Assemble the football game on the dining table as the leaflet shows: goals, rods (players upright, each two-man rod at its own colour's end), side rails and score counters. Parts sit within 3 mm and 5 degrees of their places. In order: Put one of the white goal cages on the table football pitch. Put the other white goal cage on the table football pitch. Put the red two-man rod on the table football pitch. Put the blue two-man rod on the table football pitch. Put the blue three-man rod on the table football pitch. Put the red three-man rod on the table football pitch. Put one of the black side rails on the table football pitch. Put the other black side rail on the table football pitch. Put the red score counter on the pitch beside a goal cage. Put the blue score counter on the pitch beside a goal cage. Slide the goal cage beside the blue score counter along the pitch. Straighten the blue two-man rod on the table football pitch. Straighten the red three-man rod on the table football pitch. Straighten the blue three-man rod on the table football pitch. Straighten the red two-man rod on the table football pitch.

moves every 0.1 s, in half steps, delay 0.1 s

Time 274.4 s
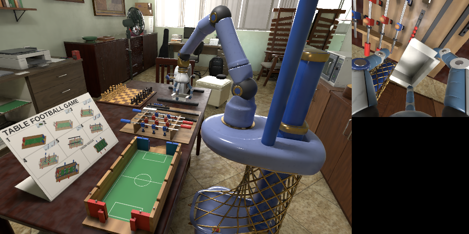C527 R509615539496599486538515591100t500443647i551529646m449529646e550501499

R465500374502500499500
R466500376m506499501
R466500376502500499500i493499500
R466498376502500499500m507500501
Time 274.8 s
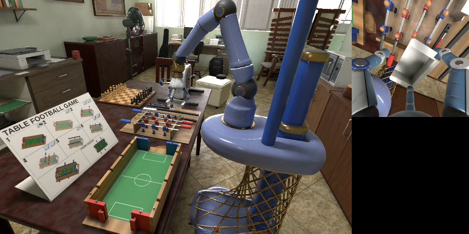C527 R502615512496599488538513592100t500443647i551529646m449529646e551496486

R465498374502498499500
R466500376502498499500
R466500376502500499500
R464498377502500499500
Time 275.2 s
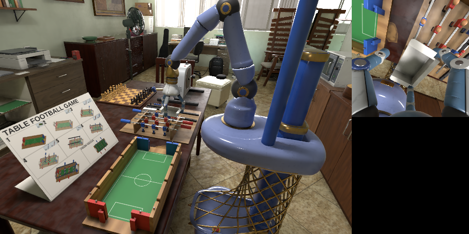C527 R495615485498600490538510592100t500443647i551529646m449530647e551494475

R466498376i493500501m508498501
R466500376502500499500m508498500
R466500376m508498500
R463498375503498501500i492499500
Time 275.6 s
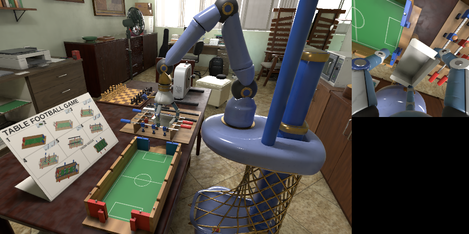C527 R486615456499600493538507592100t500443647i551530647m450529647e546495465

R463498375
R466500376501500502500i491498500
R466500376502500499500
R466498376i491498500
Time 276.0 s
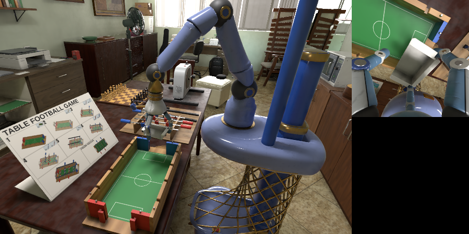C527 R479615429499600496537504593100t500443647i551529647m450529647e538500454

R464500377501500502500
R465504379501500502500e460540444
R466512381503500501500i491498500e457548443
R472538406m508499500
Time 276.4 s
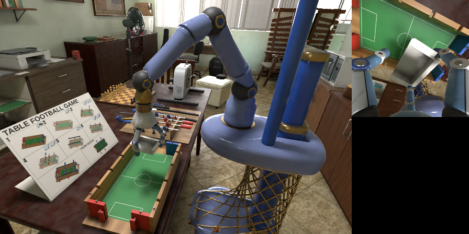C527 R472615406500600497537503593100t500443647i551529647m449529647e532505444

R483568441
R491588473i490498500m509498500
R496596493
R499586503
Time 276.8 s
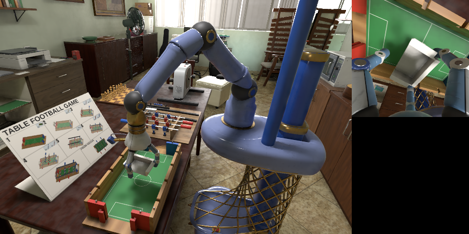C527 R469630395500600498537502593100t500443647i551529647m449529647e523517434

R500568504
R500544504m509499500
R501526502
R501512502m510499500
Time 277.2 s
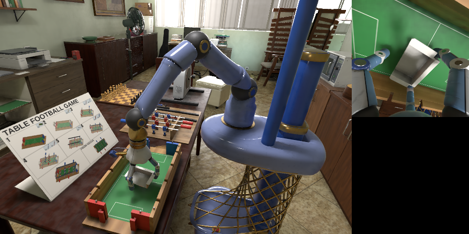C527 R469643395499600498537502593100t500443647i550529647m449529647e518524431

R501506502
Ri490498500
R498500501
hold
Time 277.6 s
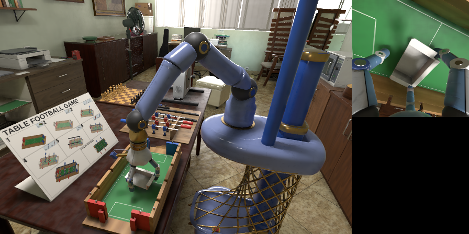C527 R469645395499600498537502593100t500443647i551529647m449529647e518525431

hold
R500506504496498500500i489498500
R501512506492498502500
R502514508488500504500
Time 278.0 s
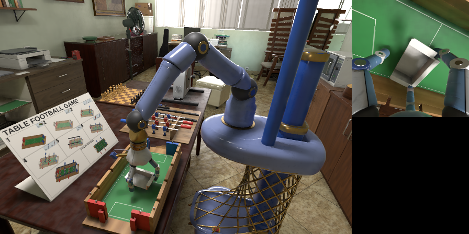C527 R469646396499600496536504593100t500443647i550529647m449529647e517525431

R502514508488500504500m511498500
R499510507490500503500
R500508504494500501500
R501506502i489497500
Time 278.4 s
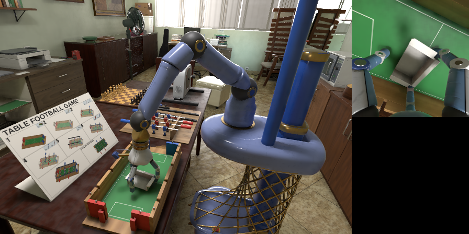C527 R469648397496599488536512592100t500443647i550529647m449529647e516525436

R500506500
R499506498512500496500
R498506496520500492500
R498504496515500494500
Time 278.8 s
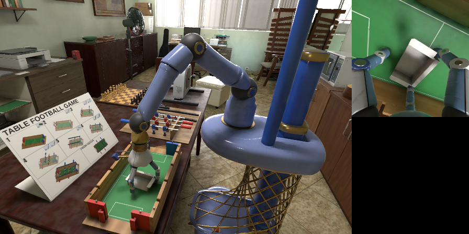C527 R469650397499600493536507593100t500443647i550529647m449529647e515526434

R500502500
Ri489498500
Rm512498499
Rt500498500i490499500m511499500
Rt500493500i495503501m505502501
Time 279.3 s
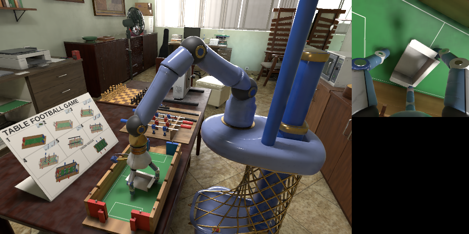C527 R469650397500600498536502593099t500443647i550528646m450529646e515528431

Rt500489500i500506502m500505502
Ri502506502m498506501
Ri503505501m497504501
Ri504504500m496503500
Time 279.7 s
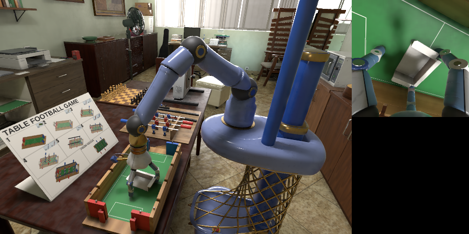C527 R469650396500600498536502593114t500432647i553534648m447535648e516528430

Ri505503499m495500499
Ri505502499m495499499
Ri505501499
R500498500496500502500i504500499
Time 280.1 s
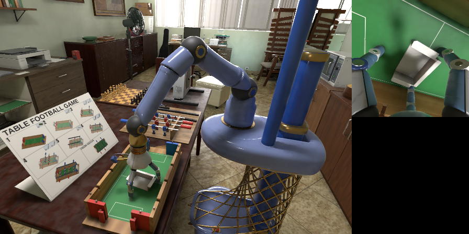C527 R469650397500600498536502593121t500431647i558537647m442535647e516528430

R500496500492500506500i503499499
R501492502484500508500i501498500
R503492505478500509500i500498500
R504490507470498511500
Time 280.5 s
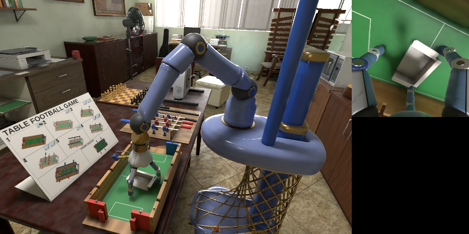C527 R469649397495599487536514592122t500431647i560535647m441535647e516525436

R503490505466498513500
R502490508464500514500
R504492507463500512500
R505494509463500512500
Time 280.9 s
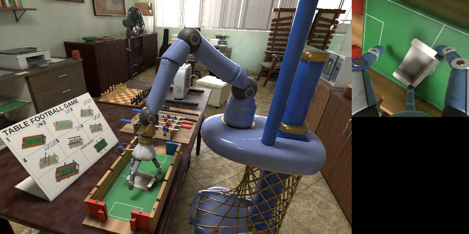C527 R469647397486592464533539586122t500431647i560534647m441535647e512523455

R503496510463500512500
R502496508463500515500
R502498508463500515500
R504498507463498515500m500501500
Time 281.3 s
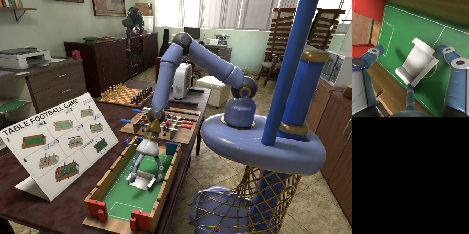C527 R470645398478581445529559575122t500431647i560534647m440534647e508529474

R504500507463500515500
R502500508463500515500
R502502508464500514500
R501502506470500511500i499501500m500503500
